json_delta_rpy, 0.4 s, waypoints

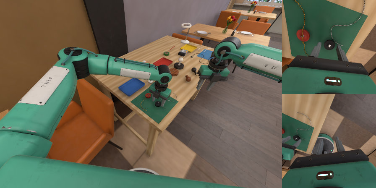R 576 -274 157, 0 0 -100, 0 -100 0, 41. L 554 -49 32, 0 0 -100, -52 -85 0, 54. Camera 135 8 541, 68 8 -73, 12 -99 0

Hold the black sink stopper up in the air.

{"right": {"position": {"x": 0.1, "y": 0.4, "z": 0.0}, "rotation": {"roll": -0.1, "pitch": -0.2, "yaw": 0.0}}, "left": {"position": {"x": 0.1, "y": 0.3, "z": -14.2}, "rotation": {"roll": 0.1, "pitch": 0.2, "yaw": -7.2}}}
